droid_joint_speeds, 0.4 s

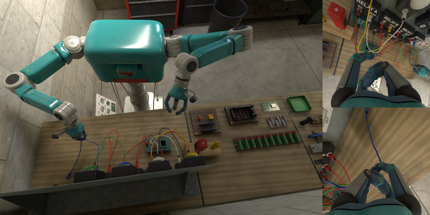R joints 77 60 -65 111 -106 85 69, 501 -227 996, 34 -2 -94, -94 3 -34, 0, tips 0 22 80, 5 0 121, 0 -8 98, -5 0 122. L joints 125 90 -92 129 -82 66 50, 424 249 1194, 58 -17 -80, 76 -24 60, 0, tips 0 -22 80, 15 0 123, 0 8 97, -15 0 123. Torso joints 443. Base. Camera 712 187 1860, -42 1 -91, 0 100 1

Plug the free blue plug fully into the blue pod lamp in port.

[-0.03, 0.02, -0.01, 0.04, -0.01, -0.01, 0.03, 1.00, 0.000, 0.000, 0.000, 0.000, 0.000, 0.000, 0.000, 0.000, 0.000, 0.000, 0.000, 0.000, 0.00, 0.00, 0.00, 0.00, 0.00, 0.00, 0.00, 1.00, 0.000, 0.000, 0.000, 0.000, 0.000, 0.000, 0.000, 0.000, 0.000, 0.000, 0.000, 0.000, 0.000, 0.000, 0.000, 0.000]
